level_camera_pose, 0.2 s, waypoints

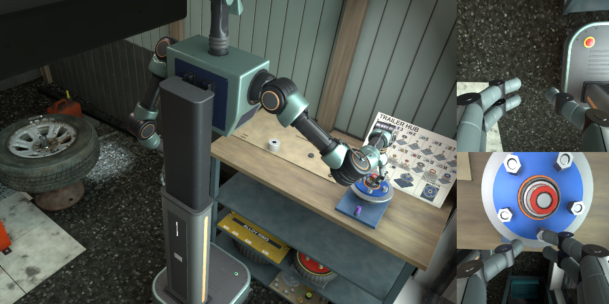R 640 1009 1147, 5 100 -2, 86 -6 -50, 23, tips 0 -21 145, 12 19 147, -12 19 147. L -234 1369 1433, -11 99 6, 73 12 -67, 30, tips 0 24 145, 12 -23 147, -12 -23 147. Base. Camera 2028, 4 62 79, 100 -6 0
R660752537505600498586494450023t500500500i500500500m500500500 L442842608489599506573512433030t500500500i500500500m500500500 B500500500

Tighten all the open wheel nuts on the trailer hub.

R662754534508600498596492474023i500501500
